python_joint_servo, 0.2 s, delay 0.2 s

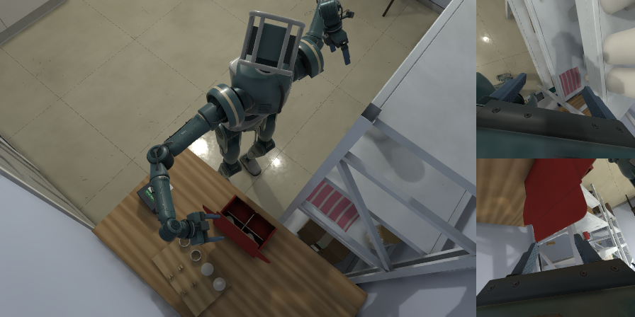R joints 34 84 -16 69 131 -96 106, 421 -501 358, 31 72 -62, -91 41 3, 70. L joints 56 133 25 134 146 -100 117, 155 283 536, 51 19 -84, 84 -31 44, 110. Torso joints 503. Base. Camera 624 -672 1671, -27 28 -92, 59 81 7
right.servo_j([0.585, 1.463, -0.285, 1.212, 2.286, -1.671, 1.844])
right.gripper.move(0.070)
left.servo_j([0.975, 2.313, 0.429, 2.347, 2.555, -1.749, 2.038])
left.gripper.move(0.110)
torso.move(0.503)
base.move(0.000, 0.000, 0.000)

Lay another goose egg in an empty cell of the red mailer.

right.servo_j([0.538, 1.377, -0.274, 0.984, 2.230, -1.515, 1.851])
left.servo_j([0.976, 2.314, 0.429, 2.347, 2.556, -1.750, 2.038])
